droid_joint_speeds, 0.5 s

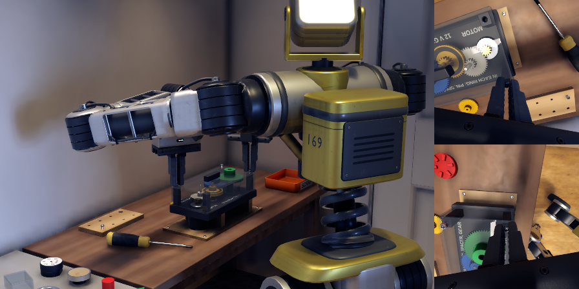R joints 85 25 -91 96 -95 88 -66, 439 -66 127, 0 0 -100, -68 -73 0, 7. L joints 73 42 -76 109 -101 96 65, 413 155 127, 0 0 -100, 0 100 0, 8. Torso joints 379. Base. Camera -1038 776 600, 87 -44 -24, -45 -89 0

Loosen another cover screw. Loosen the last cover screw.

[0.06, 0.00, -0.08, 0.00, 0.05, -0.06, -2.24, 1.00, -0.12, -0.03, 0.15, 0.00, -0.08, 0.09, 2.21, 1.00, 0.001, 0.000, 0.000, 0.000]
